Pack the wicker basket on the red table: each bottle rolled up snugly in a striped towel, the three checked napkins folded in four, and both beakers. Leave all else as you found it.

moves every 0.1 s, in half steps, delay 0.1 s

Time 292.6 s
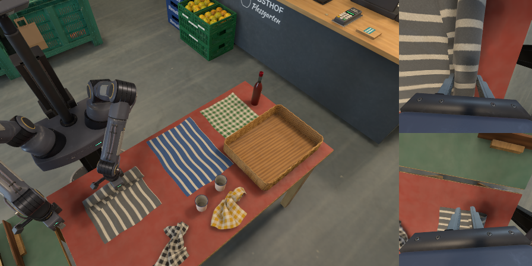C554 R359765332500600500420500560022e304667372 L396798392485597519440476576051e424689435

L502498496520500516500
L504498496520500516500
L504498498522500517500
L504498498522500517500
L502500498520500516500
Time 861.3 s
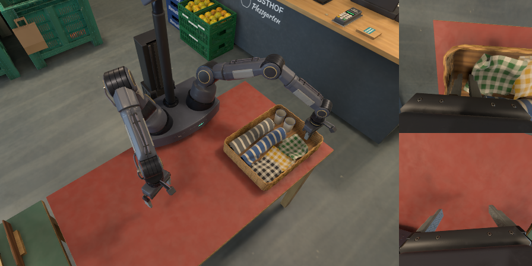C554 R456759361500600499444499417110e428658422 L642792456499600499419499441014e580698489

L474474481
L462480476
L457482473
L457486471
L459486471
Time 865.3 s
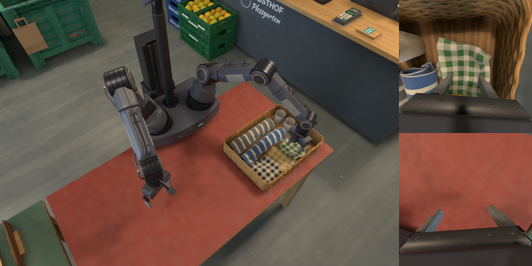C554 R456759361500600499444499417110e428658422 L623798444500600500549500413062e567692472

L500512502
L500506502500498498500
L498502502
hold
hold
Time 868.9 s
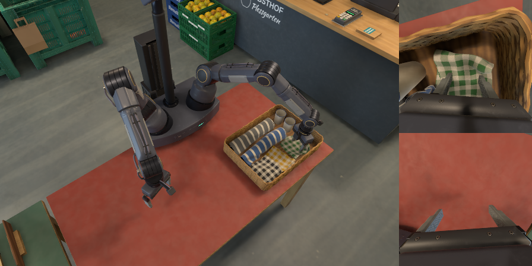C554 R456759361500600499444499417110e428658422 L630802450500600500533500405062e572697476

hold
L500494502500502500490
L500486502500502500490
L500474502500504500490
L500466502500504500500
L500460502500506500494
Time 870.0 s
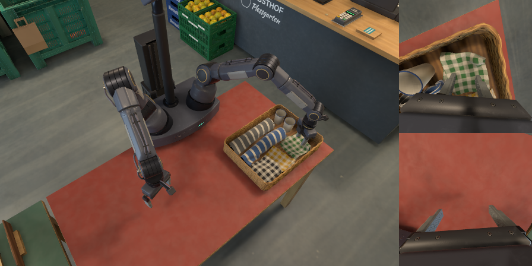C554 R456759361500600499444499417110e428658422 L631790450499600499515499401046e571690480

L506494505498534500500
L504496504498534500500
L504496504498534500500
L504496504498534502500
L504496504498534502500
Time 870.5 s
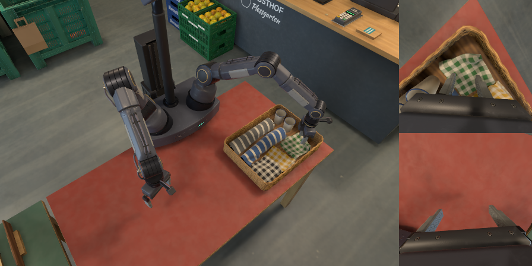C554 R456759361500600499444499417110e428658422 L633789451498600497483497402046e573691484

L506496505498534500500
L506496505498534500500
L504496502498536502500
L504496504498536502500
L504496504498534502500
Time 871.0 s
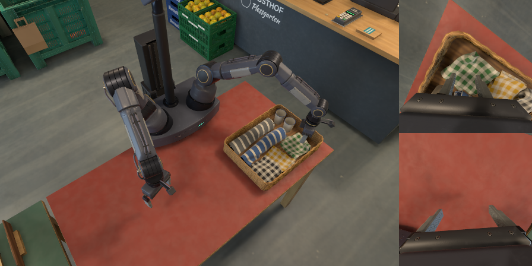C554 R456759361500600499444499417110e428658422 L634788452496600496451495413046e576692487

L504496502498534500500
L504498504498534500500
L504496504498534502500
L504496504498534502500
L504496504498534500500
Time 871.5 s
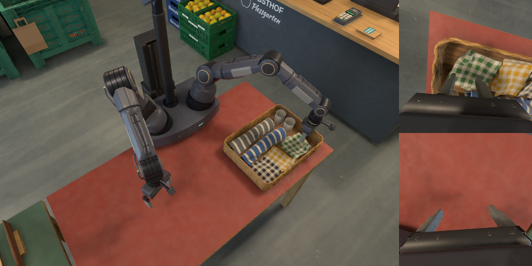C554 R456759361500600499444499417110e428658422 L636788453494600496426493434046e578694489

L504496504498534500500
L504494504498532502500
L504496504498528502500
L502496502498522500500
L500498502500516500500
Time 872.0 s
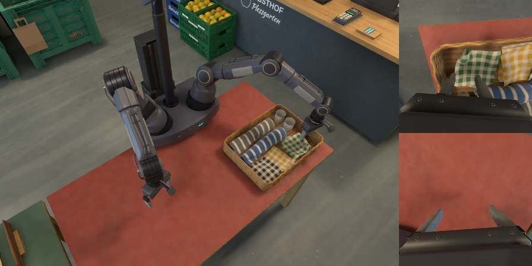C554 R456759361500600499444499417110e428658422 L637787454492600496410491457046e580695491

hold
hold
hold
L502502502500500500497
L504510500
L508520499
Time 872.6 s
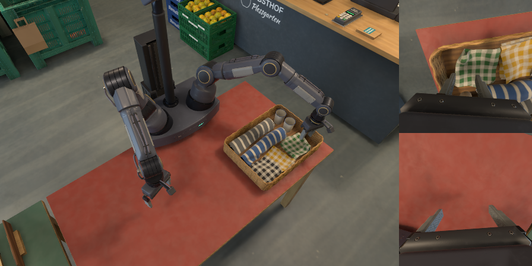C554 R456759361500600499444499417110e428658422 L638788454492600497409491460046e580697491

L510526499
L510526499498500498500
L508524499
L504524500
L500524500
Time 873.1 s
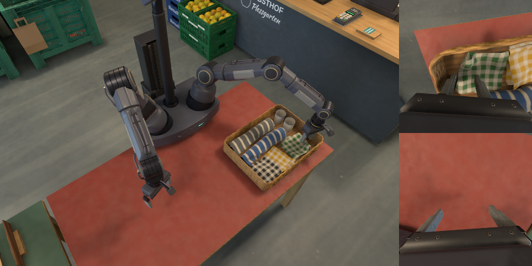C554 R456759361500600499444499417110e428658422 L640795453492600496409491460043e583703490

L500522500
L498522502
L498518502
L498510500
hold
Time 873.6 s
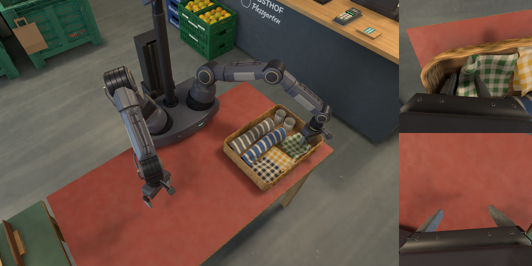C554 R456759361500600499444499417110e428658422 L640801453492600496409491460043e584706489

L498500502
hold
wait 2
L498500500
L498502500
L498504500
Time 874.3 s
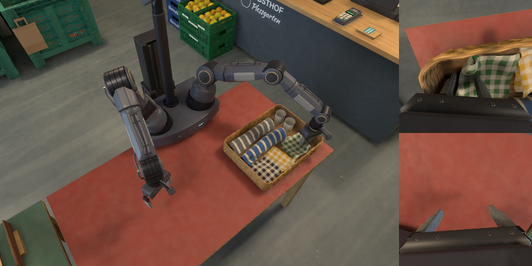C554 R456759361500600499444499417110e428658422 L640802453492600496409492460043e584707489

L498504502
L498502502
hold
hold
L498500502500498500495
hold
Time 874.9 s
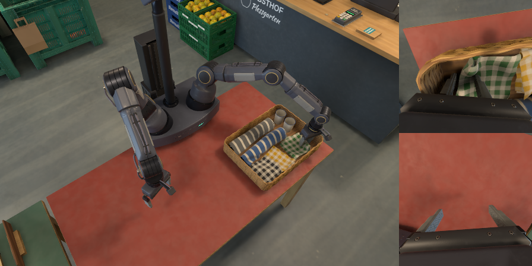C554 R456759361500600499444499417110e428658422 L640803453493600496409492459043e584707489

hold
hold
hold
L498500502500500500495
hold
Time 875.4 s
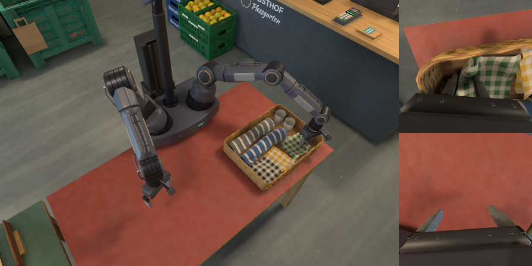C554 R456759361500600499444499417110e428658422 L640803453493600496409492459033e584707489

L500500502500500500495
hold
L498502500500500500495
hold
L498504500500500500495
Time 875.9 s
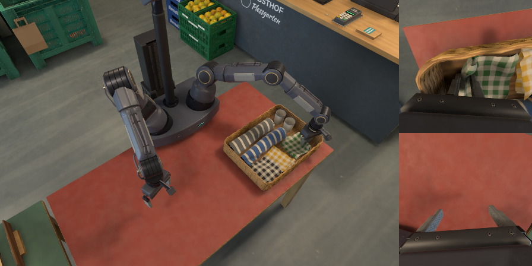C554 R456759361500600499444499417110e428658422 L640803453493600497409492459023e584707489

hold
L498504500500502500495
hold
L498504502498500500496
hold
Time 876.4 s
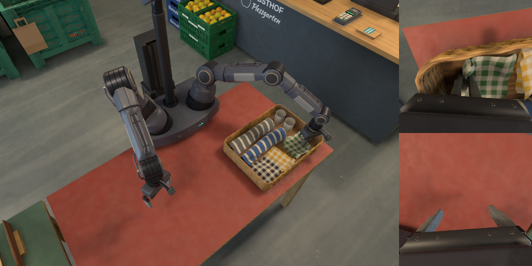C554 R456759361500600499444499417110e428658421 L640803453492600496409492460010e584707489

L500504502500500500497
hold
L498504502500500500497
hold
hold
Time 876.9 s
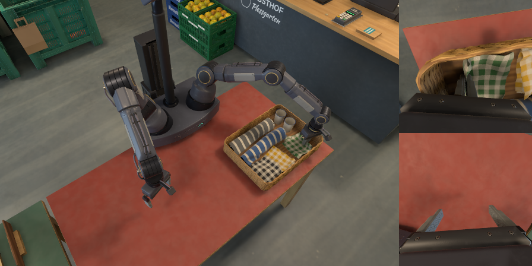C554 R456759361500600499444499417110e428658421 L640803453492600496409491460003e584707489

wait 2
L498504502500500500505
L498498502
L498496502500498500500
L500492502502494498500
L500482502502492498500
L500474502500492498500
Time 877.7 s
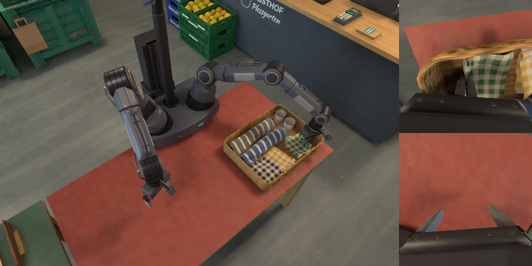C554 R456759361500600499444499417110e428658422 L641802453493600497410492457003e584706489

L500472504500492498500
L500472504502492498500
L500474504502492498500
L500478504500492498500
L500484502500494498500
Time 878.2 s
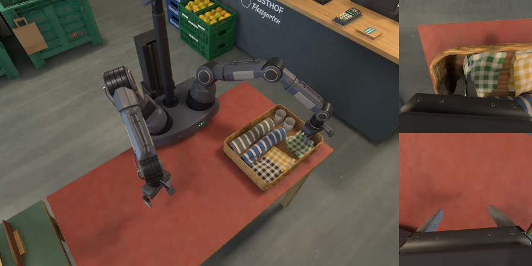C554 R456759361500600499444499417110e428658422 L641795454495600497413494450003e582701489

L500490502
hold
hold
hold
hold
L496492500
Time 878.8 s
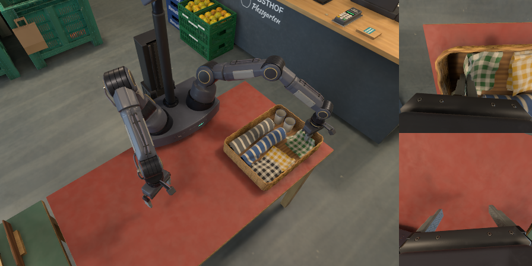C554 R456759361500600499444499417110e428658422 L641793454495600498414495449003e582700489

L496484500500498500500
L494474499500496502500
L492466499498496502500
L490456499498496504500
L488450499498496504500
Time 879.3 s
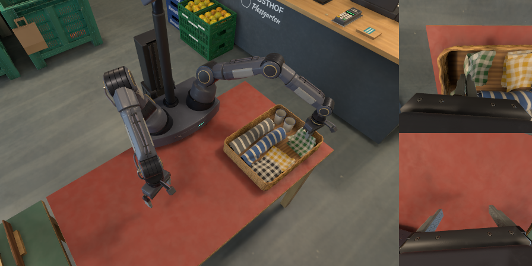C554 R456759361500600499444499417110e428658422 L640786454494600496416493446003e580696490

L487448494498494504500
L485448492498494504500
L485450492498496504500
L483450490498498504500
L477454487497498506500
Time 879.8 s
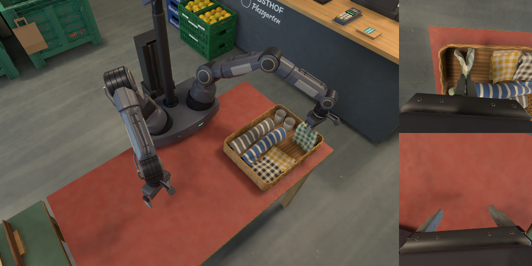C554 R456759361500600499444499417110e428658422 L636772451491599494418489443003e577689492

L474458485495496506500
L468466480495498506500
L464474478497498506500
L461482473497498506500
L459486471495500506500
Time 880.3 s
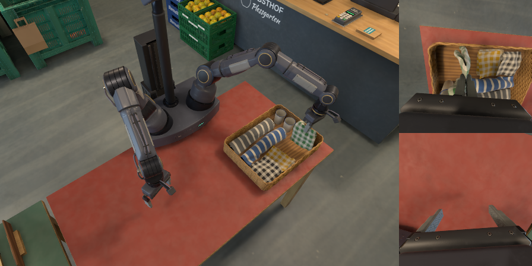C554 R456759361500600499444499417110e428658422 L628764445486599490420483442003e573684492

L455490471495500506500
L455492471495500506500
L453494469495500508500
L455496471495500508500
L457498471495500508500
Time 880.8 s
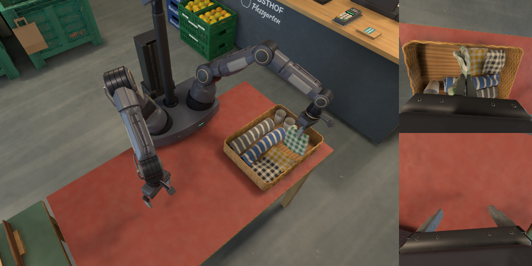C554 R456759361500600499444499417110e428658422 L615763437480597486422476443003e569680492

L457498471495500508500
L459498473495500506500
L466498478496500504500
L477498487496500504500
L485498492
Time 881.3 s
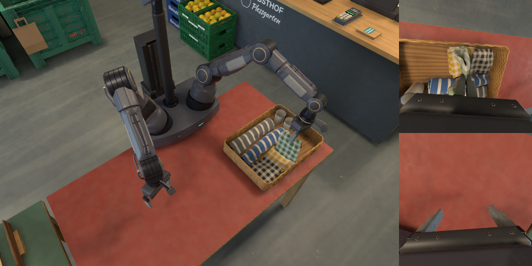C554 R456759361500600499444499417110e428658422 L606763430475595482423470444003e567679491

L492498497
hold
hold
L498498502
hold
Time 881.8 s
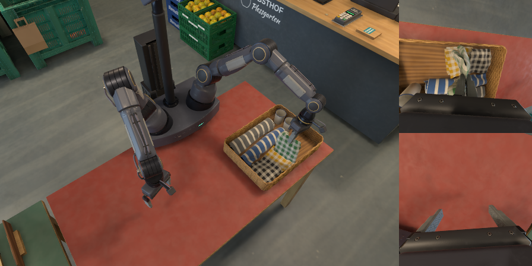C554 R456759361500600499444499417110e428658422 L605763429475595482423469444003e567678491

hold
hold
hold
hold
hold
L507500507502500498500
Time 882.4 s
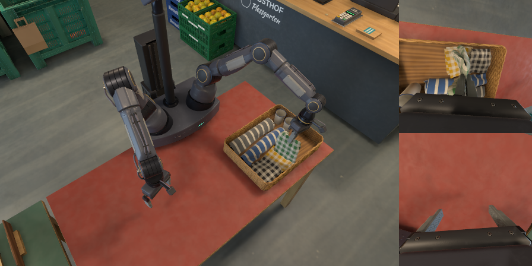C554 R456759361500600499444499417110e428658422 L605763429475595482423469444003e567678491

L517500514502500496500
L527500525505500492500
L538498535507500489500
L546500537510500487500
L548500540510500487500
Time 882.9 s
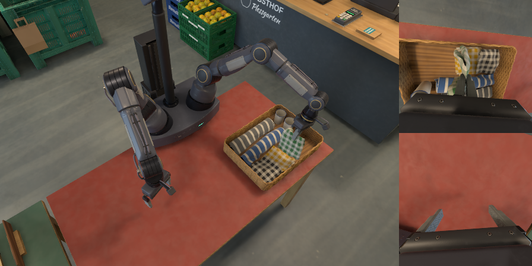C554 R456759361500600499444499417110e428658422 L614763436483598487421479443003e568679491

L548500542510500487500
L550500542510500487500
L548502540510500487500
L548500540510500487500
L546500537510500487500
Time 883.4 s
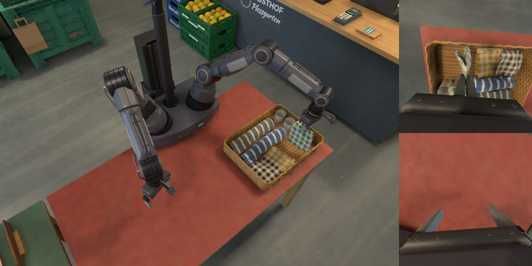C554 R456759361500600499444499417110e428658422 L628763447494600496419493442003e570681492

L544504535508500487500
L544504535507500489500
L543504533507500489500
L537508528507500489500
L530512523507500489500
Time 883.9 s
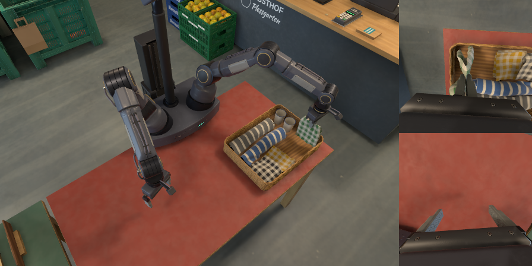C554 R456759361500600499444499417110e428658422 L640765456505600504419506442003e572684492

L520518518509500489500
L513522512507500489500
L504524504507500489500
L494526499507500489500
L489528495507500489500
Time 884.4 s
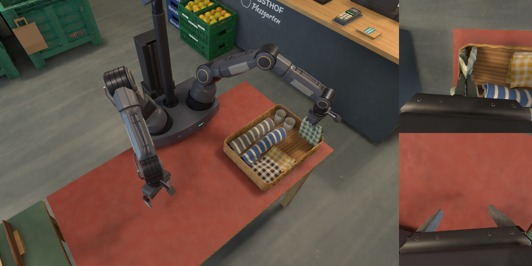C554 R456759361500600499444499417110e428658422 L643772458515598511420519443003e571685488

L487526492507500491500
L483528490507500489500
L483528490507500489500
L481524488507500491500
L481524490507500491500
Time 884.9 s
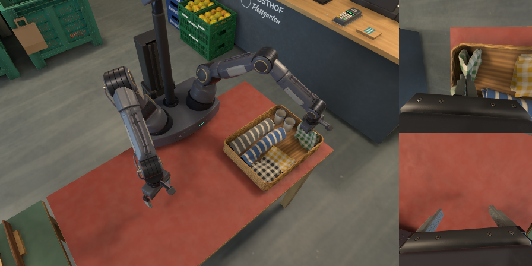C554 R456759361500600499444499417110e428658422 L639780455524595518422530444003e568685482

L481524490507500491500
L481524490505500491500
L479526488505500491500
L479524486505500492500
L479522486505500494500
